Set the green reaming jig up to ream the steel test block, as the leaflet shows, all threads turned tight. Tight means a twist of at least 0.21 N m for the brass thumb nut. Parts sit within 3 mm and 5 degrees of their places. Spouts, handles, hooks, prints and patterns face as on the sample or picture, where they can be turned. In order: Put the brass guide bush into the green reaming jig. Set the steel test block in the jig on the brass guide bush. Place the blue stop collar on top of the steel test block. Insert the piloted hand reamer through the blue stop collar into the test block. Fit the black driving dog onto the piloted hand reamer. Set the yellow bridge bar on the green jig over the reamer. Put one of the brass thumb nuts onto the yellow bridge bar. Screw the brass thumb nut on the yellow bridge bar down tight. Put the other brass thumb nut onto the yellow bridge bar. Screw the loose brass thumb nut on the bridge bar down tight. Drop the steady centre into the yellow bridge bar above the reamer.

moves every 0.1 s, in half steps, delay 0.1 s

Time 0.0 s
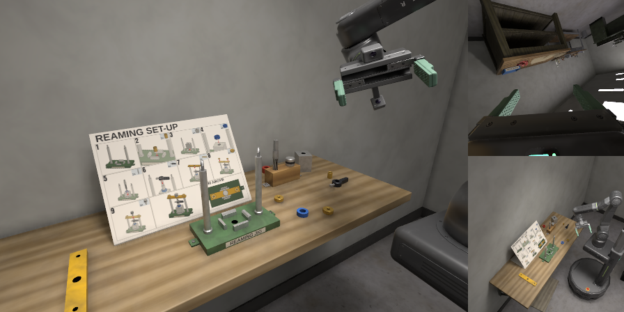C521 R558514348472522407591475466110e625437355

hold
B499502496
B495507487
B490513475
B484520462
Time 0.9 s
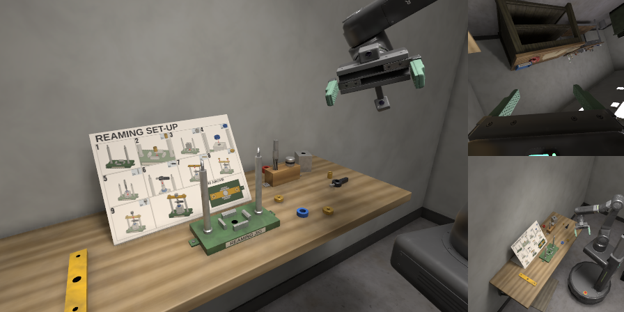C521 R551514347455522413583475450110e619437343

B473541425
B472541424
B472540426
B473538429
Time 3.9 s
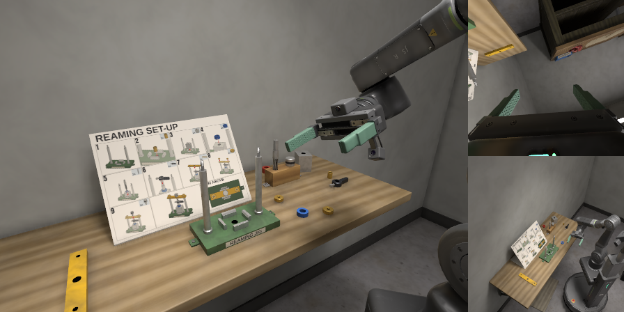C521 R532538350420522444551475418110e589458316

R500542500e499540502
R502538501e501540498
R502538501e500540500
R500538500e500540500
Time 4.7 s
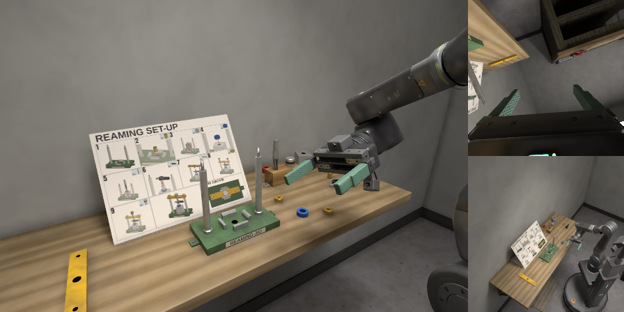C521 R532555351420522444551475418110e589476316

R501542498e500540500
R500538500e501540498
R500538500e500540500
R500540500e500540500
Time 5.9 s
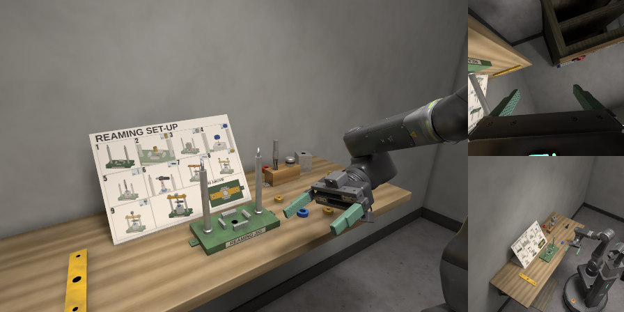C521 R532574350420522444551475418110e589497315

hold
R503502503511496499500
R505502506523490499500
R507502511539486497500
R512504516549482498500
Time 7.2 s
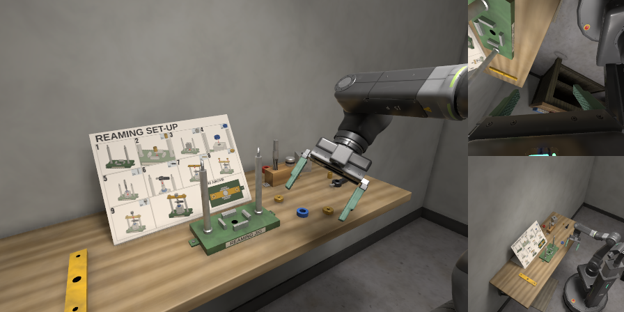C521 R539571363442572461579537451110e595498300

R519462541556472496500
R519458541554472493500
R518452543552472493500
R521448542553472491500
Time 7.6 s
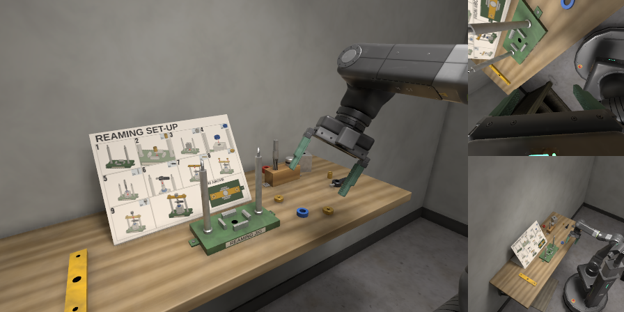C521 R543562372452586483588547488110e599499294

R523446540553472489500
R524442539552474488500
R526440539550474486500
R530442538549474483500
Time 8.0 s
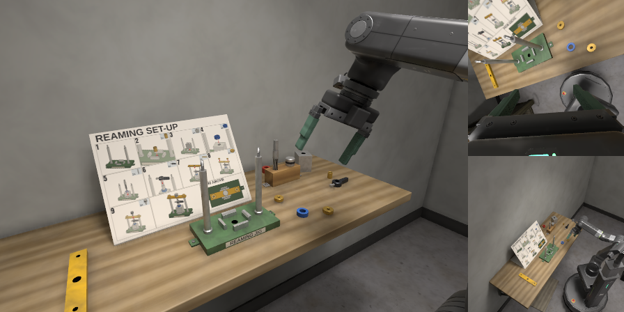C521 R547550381460591509590537524110e604501289

R533448535546474480500
R534456533542476477500
R530472526531482480500
R524488518519488485500
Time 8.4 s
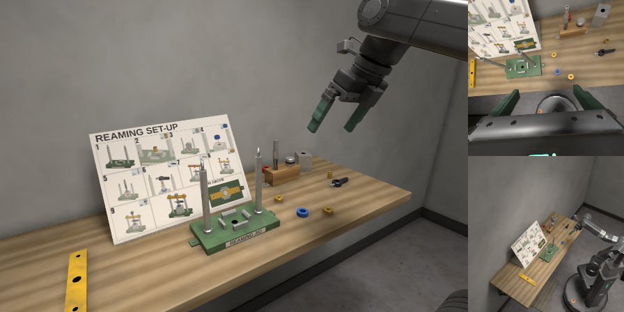C521 R554539389469589534586511550110e608503285

R514496510509494490500
hold
R499502502
hold
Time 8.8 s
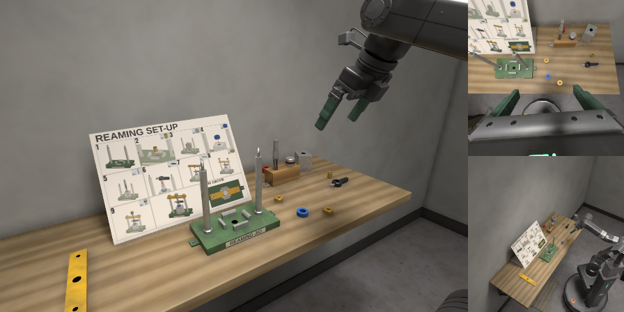C521 R557537391473588540583500556110e609503285

hold
hold
R498512520502504501460
R497526543501506502460
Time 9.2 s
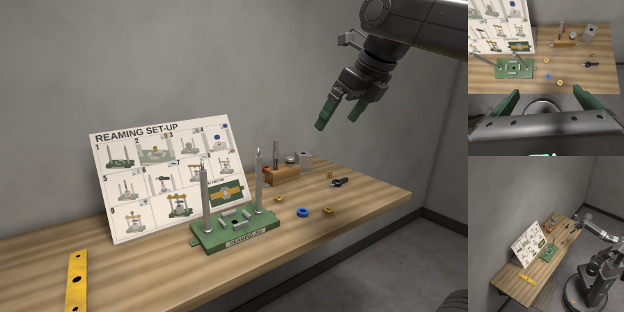C521 R557537392473588540583500555110e609503285

R496542568503508503460
R498552583505510504500
R504558591508512502500
R512560593510512503460
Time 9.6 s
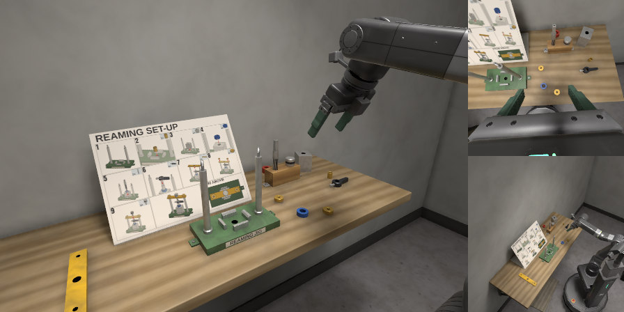C521 R557547407474586544587501550078e602500292

R523562590509514505472
R532564587509514505500
R545562580510514503500
R555560575510516503500
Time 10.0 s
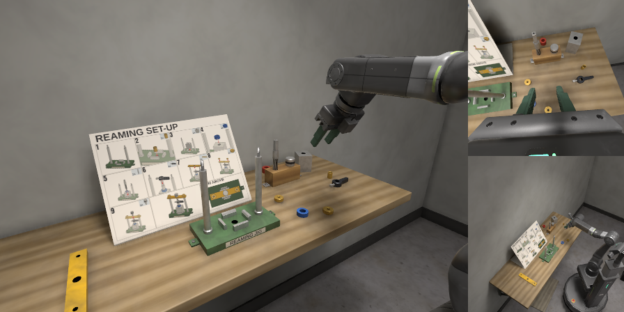C521 R562561426476582551591500541042e593498305

R562560571510516503500
R562560571510516503500
R559560574510516503500
R554562577510514503500
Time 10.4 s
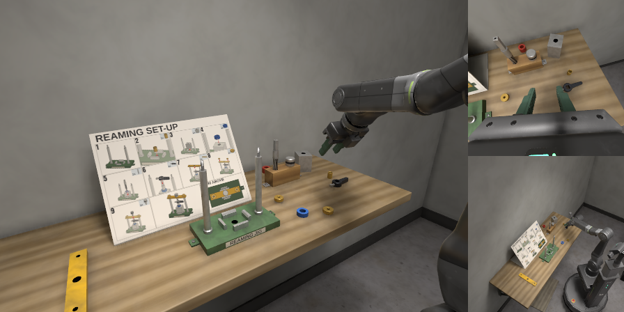C521 R575574442481578559595500530042e589497318

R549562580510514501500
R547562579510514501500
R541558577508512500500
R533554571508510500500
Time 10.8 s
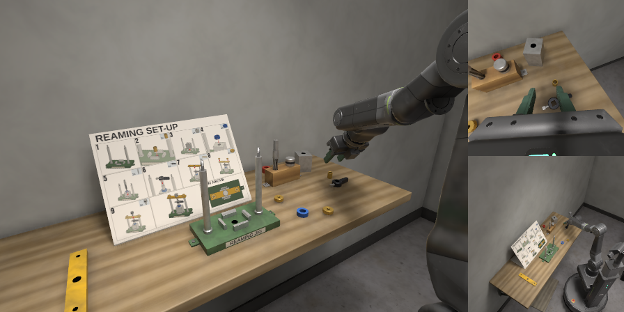C521 R585588459486574566598500521042e587500337

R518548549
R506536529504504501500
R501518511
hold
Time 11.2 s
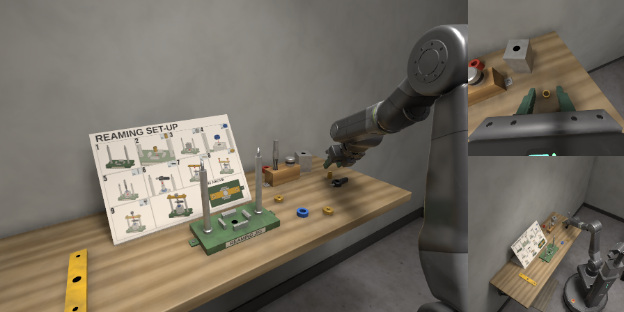C521 R589598469488572568599500516042e586504351

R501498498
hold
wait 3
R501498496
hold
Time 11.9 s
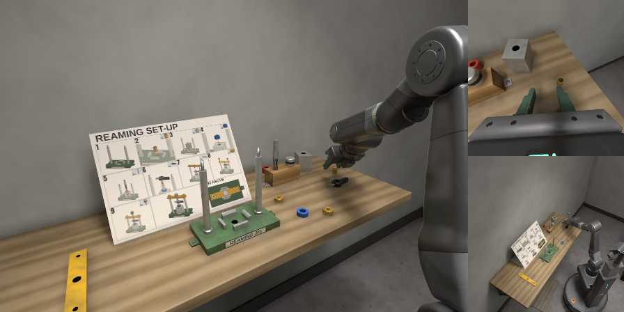C521 R589598469489572569599500516042e586504352

hold
hold
R513488512
R525482526
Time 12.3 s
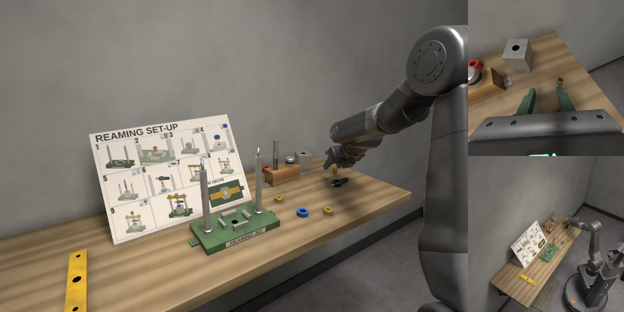C521 R589598469489572569599500516042e586504352

R535492536
R537508538
R525528535
R509540526
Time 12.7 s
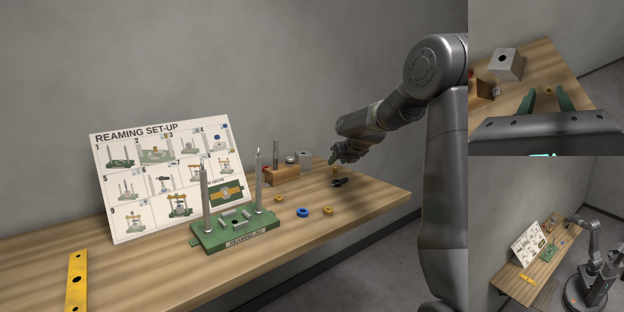C521 R596598478488572568599500516042e588507358

R501538517
R498526512
R498512506
hold
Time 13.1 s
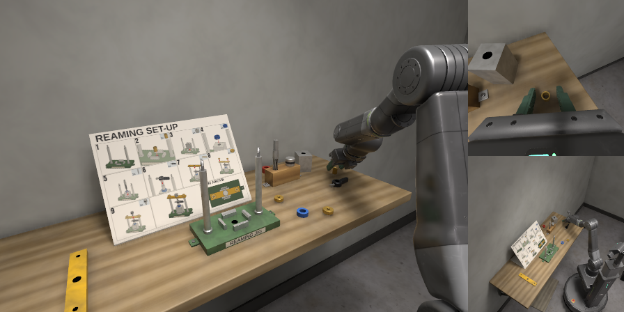C521 R596605482489572569599500516042e589510365

hold
R501498498500500500460
R501498498500500500460
R501498498500500500460
hold
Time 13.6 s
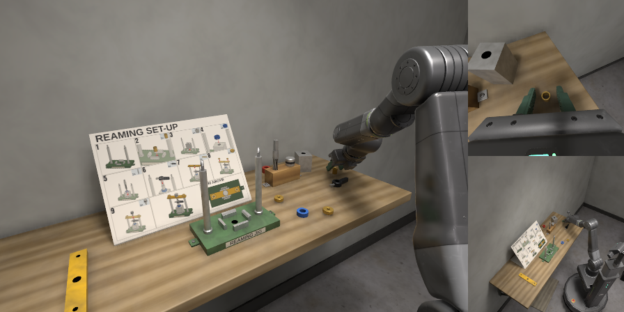C521 R596605482489572568599500516038e589511366

R501498498500500500472
hold
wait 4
R501478498
R497460495
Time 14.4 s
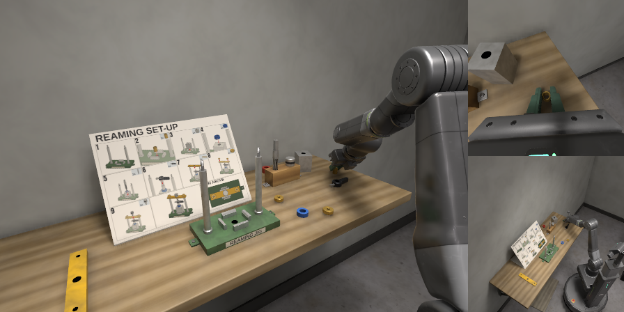C521 R596605482489572568599500516016e589511366

R485454487
R472458475500498500500
R453462455500496500500
R437464437500494500500
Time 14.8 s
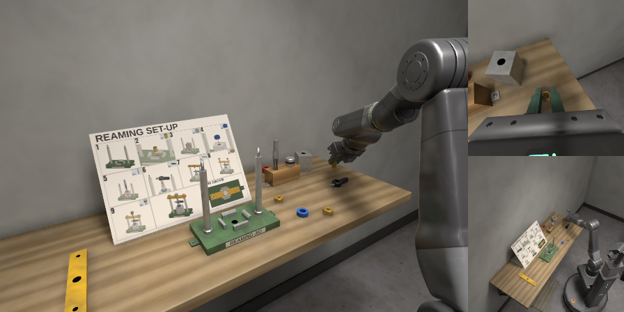C521 R593597479488572568599500517016e588507359

R430468427500494500500
R430472420500492500500
R431478418500492500500
R431480417500492500500
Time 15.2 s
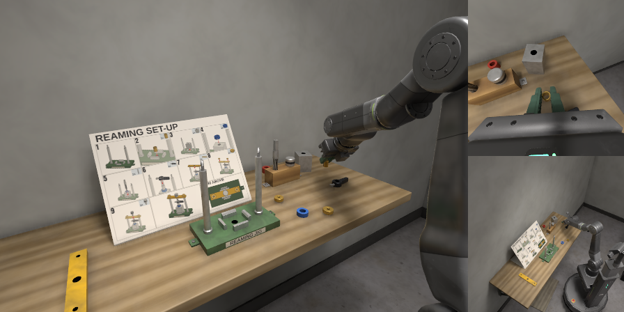C521 R579590464485572568598500521016e585502344

R432482415500492500500
R434484415500492500500
R434488415499490502500
R434488413499490502500
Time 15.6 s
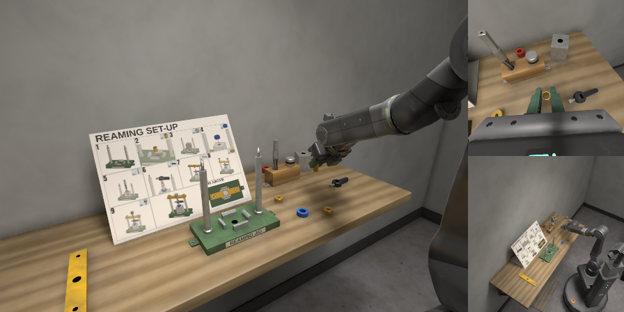C521 R564586446482572567596499527016e585498327

R434490413500492500500
R432490413500492500500
R432492415499490502500
R432494415499490502500
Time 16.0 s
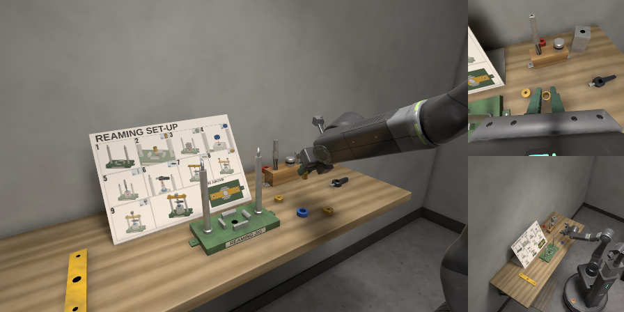C521 R549584427478572566595499533016e590497313

R429496416498490501500
R426496419498490499500
R423498424498492499500
R416502431499492502500
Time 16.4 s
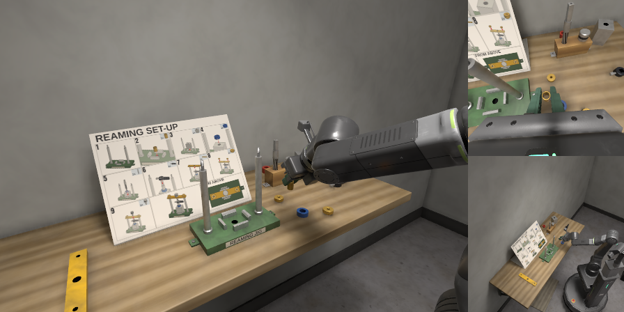C521 R534583409473572564592499539016e597498306

R410506439499492502500
R404510450498492501500
R401518474498492499500
R403524496500492500500
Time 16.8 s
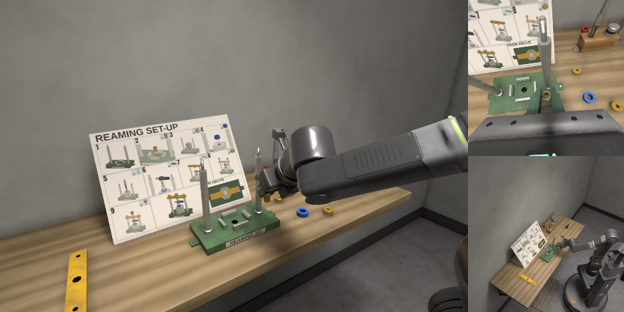C521 R515584395470572562590500544016e596497310

R418528517500494500500
R441528528499494502500
R468532522
R488532511
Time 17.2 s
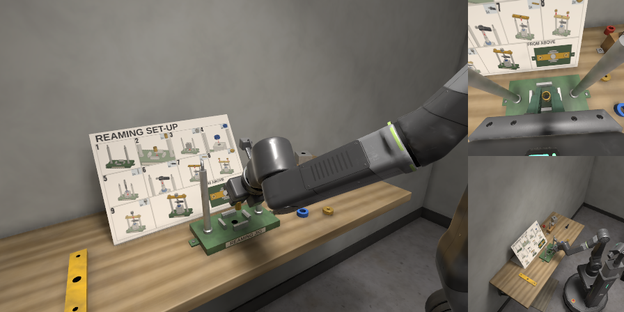C521 R497589397467572561588500548016e580498319

R499520504
R502508501
hold
hold
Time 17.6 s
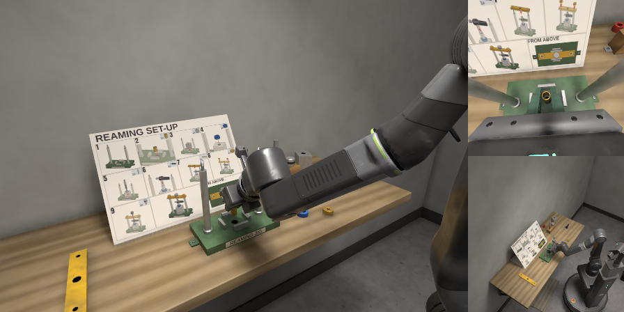C521 R495594398466572561587500549016e576498321

hold
hold
R502498501
R503498503
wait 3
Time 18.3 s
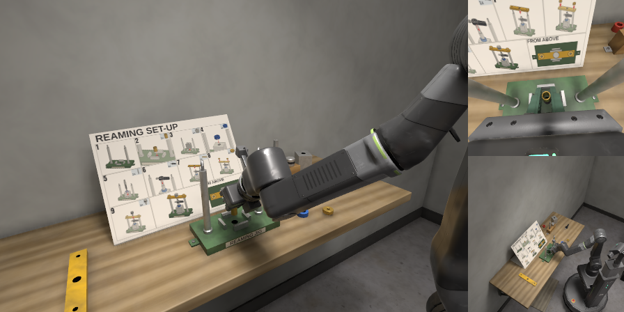C521 R496594399466572560587500549016e576498321

R502512499
R502524499
R502526499
R502522499500498500500
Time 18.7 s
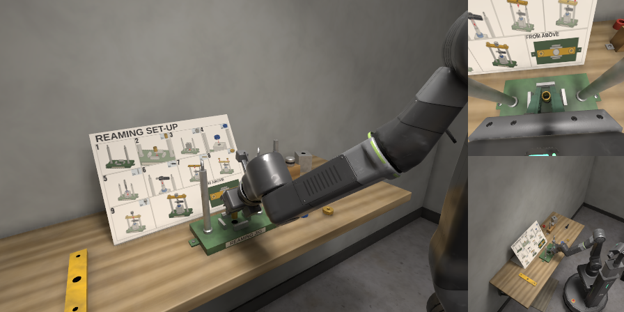C521 R496598399466572561587500548016e574499322

R502516501
R501508502500500500500
R502502501
R502502499
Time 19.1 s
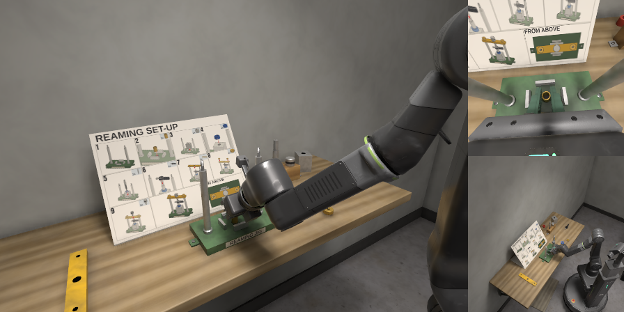C521 R496600399466572561587500549016e572499324

hold
R503502497
R504502499
R504502501
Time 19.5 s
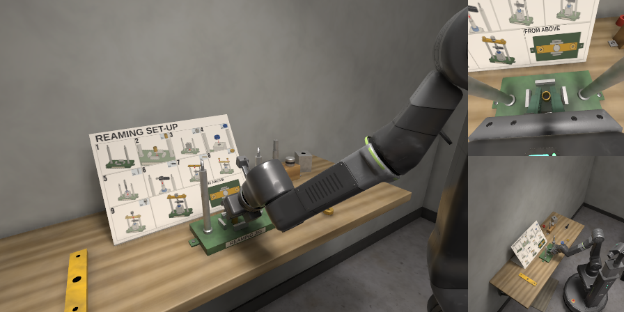C521 R496600398466572561587500549016e572499324

R504506501
R502512501
R502514501
R502512501
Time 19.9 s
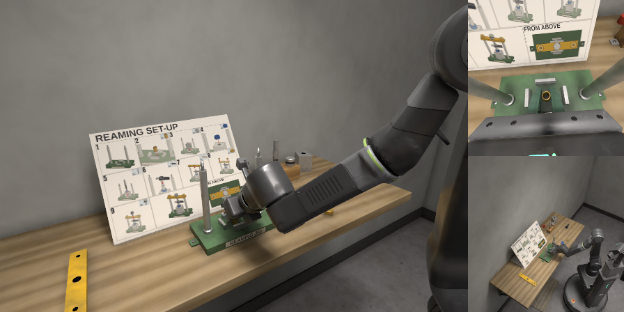C521 R496602398466572561587500549016e571499324

R504510501
hold
hold
R502502501
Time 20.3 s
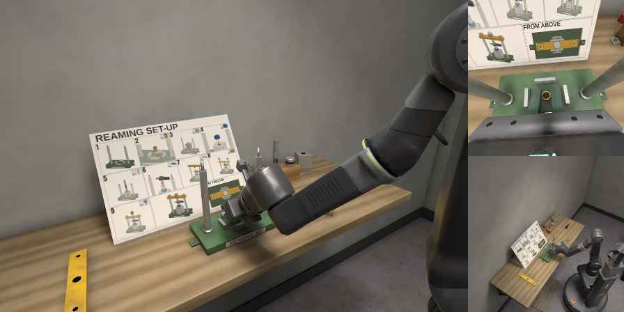C521 R496603398466572561587500549016e571499325

R502500501498500499515
hold
hold
hold
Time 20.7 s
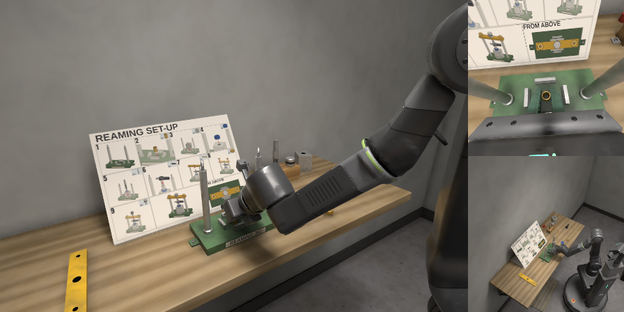C521 R496603398466572560587500549019e571500325

R502498501
hold
hold
hold
R507486490
